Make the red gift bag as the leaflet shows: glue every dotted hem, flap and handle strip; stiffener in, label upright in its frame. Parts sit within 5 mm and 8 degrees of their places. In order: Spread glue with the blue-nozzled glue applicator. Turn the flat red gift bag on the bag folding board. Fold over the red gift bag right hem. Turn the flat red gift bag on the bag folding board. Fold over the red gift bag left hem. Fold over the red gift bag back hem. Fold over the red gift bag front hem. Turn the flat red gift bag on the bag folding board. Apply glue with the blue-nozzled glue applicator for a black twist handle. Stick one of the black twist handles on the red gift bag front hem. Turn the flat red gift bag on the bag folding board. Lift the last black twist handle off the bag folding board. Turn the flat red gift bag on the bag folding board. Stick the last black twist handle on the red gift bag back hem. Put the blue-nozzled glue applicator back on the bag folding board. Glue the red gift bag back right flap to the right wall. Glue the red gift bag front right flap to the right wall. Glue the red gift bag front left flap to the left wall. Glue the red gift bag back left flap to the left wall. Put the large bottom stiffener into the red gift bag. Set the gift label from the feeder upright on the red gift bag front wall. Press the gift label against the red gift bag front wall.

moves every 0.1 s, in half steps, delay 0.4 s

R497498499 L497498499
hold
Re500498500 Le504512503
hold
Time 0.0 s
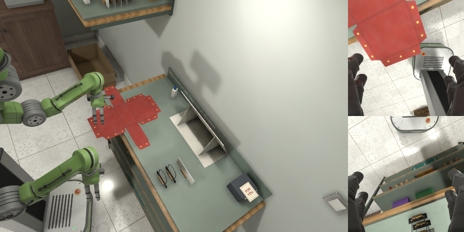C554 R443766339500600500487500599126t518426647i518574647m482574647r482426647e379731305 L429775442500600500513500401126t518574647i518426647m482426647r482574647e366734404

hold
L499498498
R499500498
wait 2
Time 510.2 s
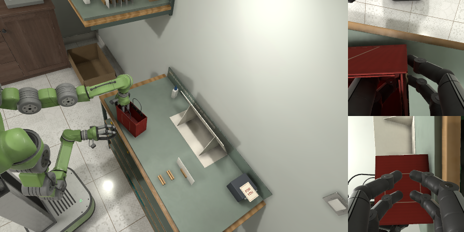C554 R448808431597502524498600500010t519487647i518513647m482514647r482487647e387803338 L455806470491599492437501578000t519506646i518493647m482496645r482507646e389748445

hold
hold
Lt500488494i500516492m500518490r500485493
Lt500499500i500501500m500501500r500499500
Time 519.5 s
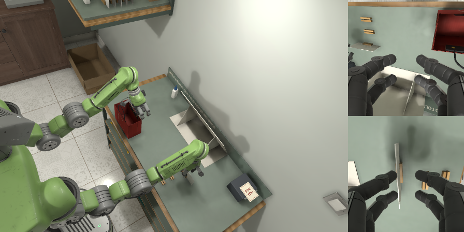C554 R558794370500600500415500447026t519480647i518521647m482522647r482479647e491751334 L490756432532593482451533581030t519523646i518477647m482477647r482523647e412734406

R497526499
R497518499
R496508500
hold
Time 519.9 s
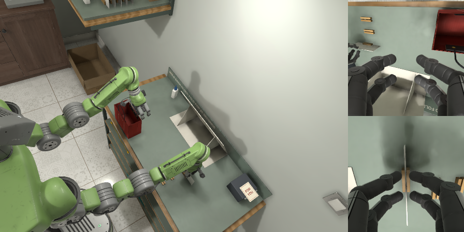C554 R561804371500600499415499447009t519487645i518512645m482513645r482488645e494754335 L490756432532593482451533581030t519523646i518477647m482477647r482523647e412734406

hold
hold
hold
Rt500505500i500495500m500495500r500505500 L492492527488484500500t500503500i500497500m500497500r500504500
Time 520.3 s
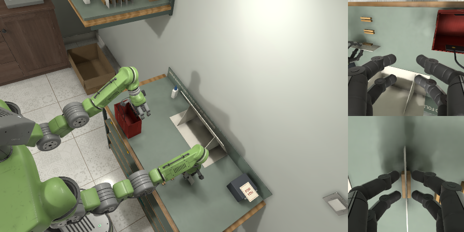C554 R561809371500600500415500447017t519483647i518516647m482517647r482484647e493756335 L490756432532593482451533581030t519523646i518477647m482477647r482523647e412734406

L486486553476466497500
Rt500505500i500494500m500495500r500505500 L484482566466452496500r500503500
Rt500505500i500494500m500495500r500505500 L488480564458446498500e488482552
Rt500505500i500494500m500495500r500505500 L493478557452444499500e493490557
Rt500505500i500494500m500495500r500505500 L495480549450444500500e492496552
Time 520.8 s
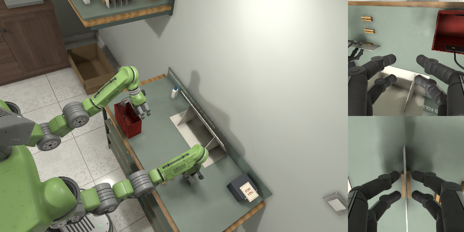C554 R561809371500600500415500447015t519484647i518516647m482516647r482484647e493756335 L490756434533592481448535578031t519523646i518476647m482476647r482523647e412733407

Rt500505500m500494500r500505500 L500482541448444501500e491500546
Rt500504498i500493497m500495498r500505498 L504480537446446502500e490504540
R496496497t500507496i500487493m500489494r500511494 L510482531447446500500e491512533
R497492499t500511494i500482490m500484491r500516491 L516482525450448496500e486520519
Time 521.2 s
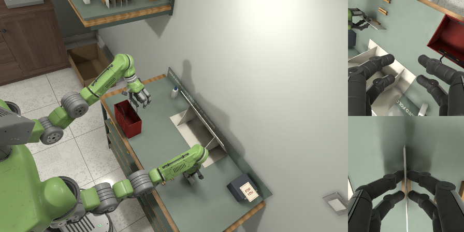C554 R561809371500600500415500447001t519491647i518508647m482510647r482491647e493756335 L489752447543584468425553539036t519526646i518474647m482474647r482526647e409729418

R497484499i500484491m500485492r500515492 L524486514456452490500e484532504
R496474497 L530490504464456488500
R496460497r500514493 L533496493476464486500
R496450500503498501500m500486493 L534498488486472487500
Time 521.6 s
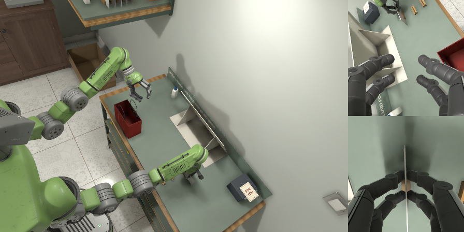C554 R561809371500600500415500447000t519493647i518506647m482507647r482493647e493757335 L491748455557570458419556484036t519526646i518474647m482474647r482526647e407729426

R489444517511494503500 L522500490493484492500
R481444536520490503500
R470442558529484502500
R461440574537480505500 L496500500501500497500
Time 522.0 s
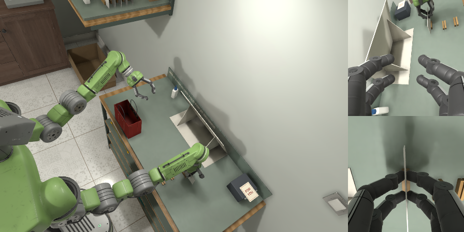C554 R561804371500600500415500447000t519493646i518506646m482507646r482494646e493755335 L498745457575554462435552445036t519526646i518474647m482474647r482526647e404737425

R457442583539480504500
R455446589540480503500
R456450590539480501500
R455452591538482499500
